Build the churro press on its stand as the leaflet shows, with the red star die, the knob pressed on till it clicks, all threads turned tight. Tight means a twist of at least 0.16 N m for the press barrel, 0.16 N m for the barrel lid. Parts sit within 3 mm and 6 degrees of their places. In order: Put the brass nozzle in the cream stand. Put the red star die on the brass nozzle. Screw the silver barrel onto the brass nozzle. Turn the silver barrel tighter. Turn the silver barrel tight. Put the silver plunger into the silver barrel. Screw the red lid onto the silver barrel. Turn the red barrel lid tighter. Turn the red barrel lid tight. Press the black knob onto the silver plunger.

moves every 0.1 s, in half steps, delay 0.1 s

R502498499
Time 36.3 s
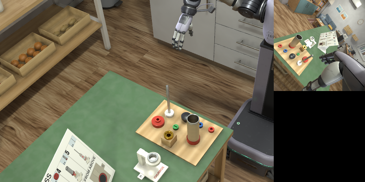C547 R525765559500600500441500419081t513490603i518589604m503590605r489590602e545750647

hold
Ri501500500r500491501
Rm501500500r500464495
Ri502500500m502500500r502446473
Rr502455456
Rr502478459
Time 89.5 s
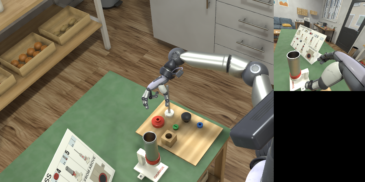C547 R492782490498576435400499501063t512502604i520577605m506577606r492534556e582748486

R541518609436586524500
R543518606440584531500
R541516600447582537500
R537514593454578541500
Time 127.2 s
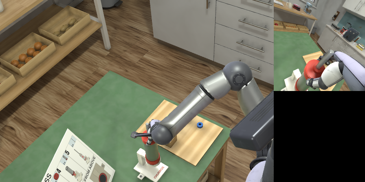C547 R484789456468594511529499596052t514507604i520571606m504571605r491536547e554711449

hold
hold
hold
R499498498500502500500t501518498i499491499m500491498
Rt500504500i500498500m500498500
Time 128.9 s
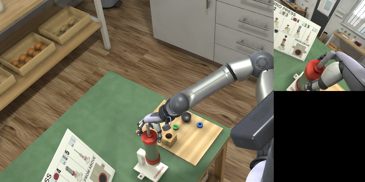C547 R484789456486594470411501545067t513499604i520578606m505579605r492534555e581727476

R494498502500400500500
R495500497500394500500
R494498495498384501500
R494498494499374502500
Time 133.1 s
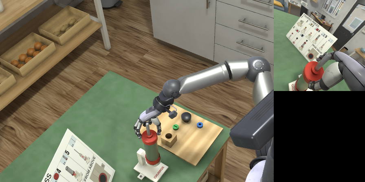C547 R483785457499594466400500503057t505505604i522574606m507575606r492534548e581738482

R506410506t505492501i499506500m499505500r500499505
R513432517502500501500t505495501r500500506
R524480539506498500500t504500501i499500500
R536524558510496499500t503501500r500500503
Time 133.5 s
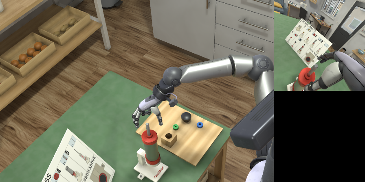C547 R485771459499594467400500503072t510497604i521581606m506581606r492534553e582735481

R549562577514494498500
R556584588516492499500
R560594593516492499500
R560598595516492499500
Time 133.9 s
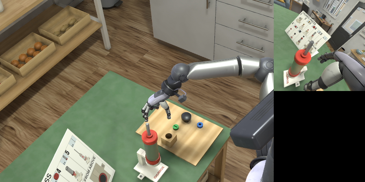C547 R493782473500597475400500499071t512498604i520581606m506581606r492533555e590741484

R560598595516492499500
R563598596517492501500
R563598596517492501500
R563598596517492501500
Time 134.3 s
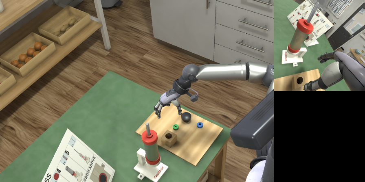C547 R506802493500599485400500494071t512498604i520581606m506581606r492533555e601755486

R560598595516492499500
R560598595516492499500
R556590588517492501500
R551582579515494502500
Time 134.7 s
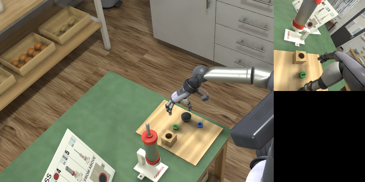C547 R516819510501600495401500489071t512498604i520581606m506581606r492533555e604761486

R536566556511496501500
R523554533508498500500
R508544514
R503538503
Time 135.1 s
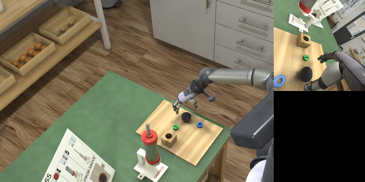C547 R521829518500600500401500487071t512498604i520581606m506581606r492533555e603763486

R500526500
hold
hold
hold
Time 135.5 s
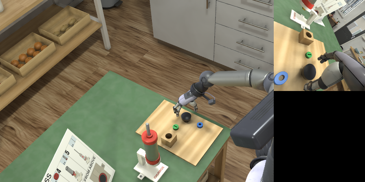C547 R522834519500600501401500487071t512498604i520581606m506581606r492533555e602763486

R499504496t500505500i500497499m499497499
R499514496m499496499
R499528496t500505500i500496500m500496500
R499538498t500505500i500494500m500495500
R499536498498500501500t500505500i500494500m500495500
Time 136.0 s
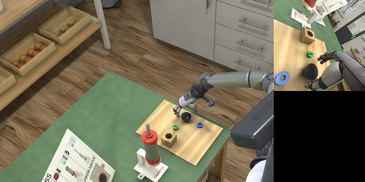C547 R521838518500600500401500487060t513503604i520576605m505576605r492533555e600763487

R498526499t500505500i500495500m500495500
Rt500505500i500495500m500495500
R499504498t500505500i500495500m500495500
Rt500504500i500495500m500495500
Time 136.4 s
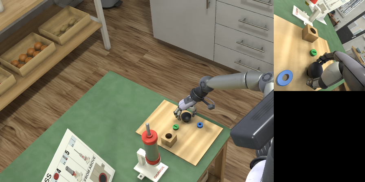C547 R521842519500600499401500487050t513508604i520570605m505571605r492533555e598763487

Rt500504500i500495500m500495500
Rt500504500i500495500m500495500
Rt500499500i500495500m500495500
Rt500507499i499497499m500497499
Rt502524495i499491498m500491497r500501498
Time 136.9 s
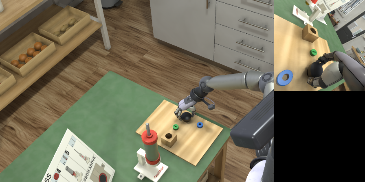C547 R521842519500600500401500487042t513511605i520565605m505565605r492533555e598763487

Rt504539488i498484497m500485495r500500497
Rt504540486i498481496m499482494
Rt504540485i498479495m499480493r500500498
R499496498i498478494m499479493r500500498
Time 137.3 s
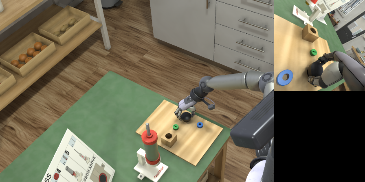C547 R521842519500600500401500487038t513514604i520564605m505565605r492534553e598763487

R499484496r500500498
R496468493r500500498
R487446477e525496494
R476428457t504540484r500500498e529498493
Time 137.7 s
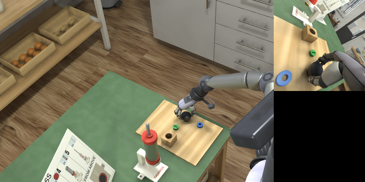C547 R521839518500600500401500487038t513514605i520564605m505564605r492534550e600763487

R464408438
R456394424
R450386417r500501499
R449384415
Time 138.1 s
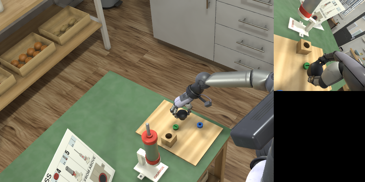C547 R515825509500600500401500487038t513514604i520564605m505564605r492534549e603762486

R449384413
R450384413
R450384413500498500500r500501499
R451384415
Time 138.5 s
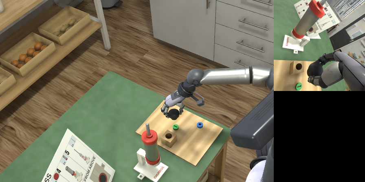C547 R506805494500600500401500487038t513514604i520564605m505564605r492535548e602756486

R449386413e456436493
R449386413
R449386413
R449384415
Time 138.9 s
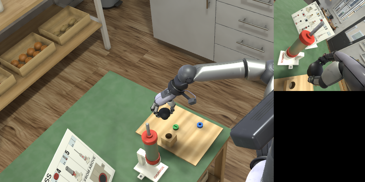C547 R497785480500600500401500486038t513514604i520564605m504564605r492536547e594744484

R451384415
R452388416
R456404425
R464426438
